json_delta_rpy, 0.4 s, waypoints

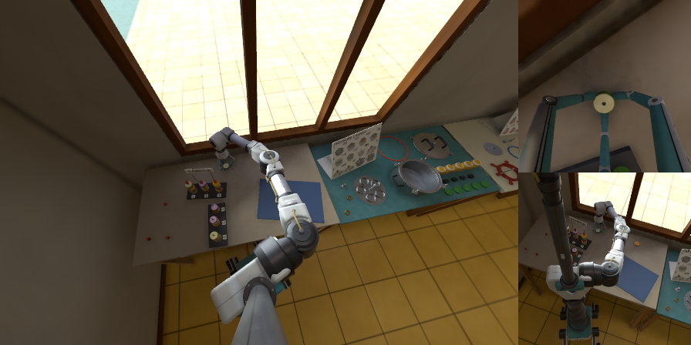R 702 -198 14, 0 0 -100, -100 -9 0, 39, tips 0 -27 200, 22 13 200, -22 13 200. Base. Camera 37 -43 1094, 40 -26 -88, -55 -83 0

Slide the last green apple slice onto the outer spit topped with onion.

{"arm": {"position": {"x": -0.3, "y": 0.3, "z": 1.4}, "rotation": {"roll": 0.1, "pitch": -0.1, "yaw": 0.1}, "grip": 0.13, "thumb": {"thumb_x": 0.0, "thumb_y": 7.9, "thumb_z": -2.0}, "index": {"index_x": -10.1, "index_y": -4.9, "index_z": -3.0}, "middle": {"middle_x": 10.3, "middle_y": -6.6, "middle_z": -3.0}}, "base": {"forward": -0.1, "left": -0.1, "turn_left": 0.0}}
